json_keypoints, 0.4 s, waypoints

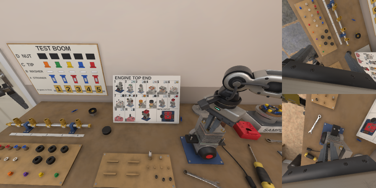R 358 -323 199, 0 0 -100, 94 33 0, 9. L 410 361 312, 28 11 -96, 66 -75 10, 110. Base. Camera 128 -14 538, 82 -13 -55, -16 -99 0
{"right": {"points": [357.6, -323.0, 318.8, 344.2, -327.5, 198.8, 371.9, -317.8, 198.9]}, "left": {"points": [377.2, 348.3, 426.6, 453.1, 313.0, 318.7, 367.4, 409.9, 305.2]}, "base": [0.0, 0.0, 0.000]}

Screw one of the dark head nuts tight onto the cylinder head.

{"right": {"points": [356.1, -323.7, 318.8, 348.6, -317.7, 198.8, 365.2, -329.3, 198.8]}, "left": {"points": [377.1, 348.3, 426.3, 452.9, 313.0, 318.4, 367.2, 409.9, 304.9]}, "base": [-0.2, 0.0, 0.000]}
